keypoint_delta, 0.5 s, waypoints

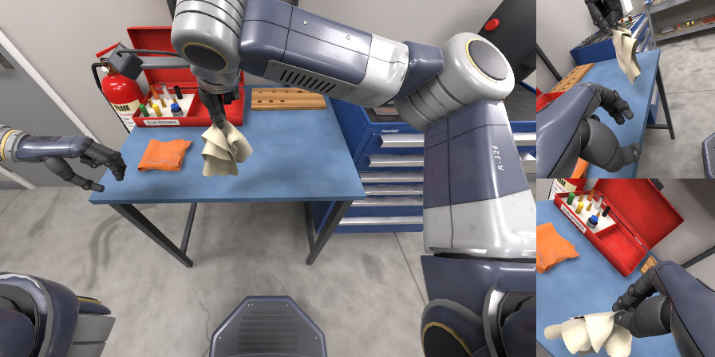R -106 258 362, -2 100 8, -28 -8 96, 0, tips 14 37 125, 23 47 125, 5 47 124, -10 43 56, -22 42 51. L -354 349 265, 41 90 -15, -82 29 -49, 34, tips 15 -23 124, 24 -72 125, 6 -72 125, -10 -40 65, -21 -39 59. Base. Head 0 52. Camera 1338, 0 79 61, 100 0 0

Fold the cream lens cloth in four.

R500500500t504532485i496486494m500489493r500500500l501499501 L495521505556477485543464514t499504501i500498501m500498501r500500501l500501500
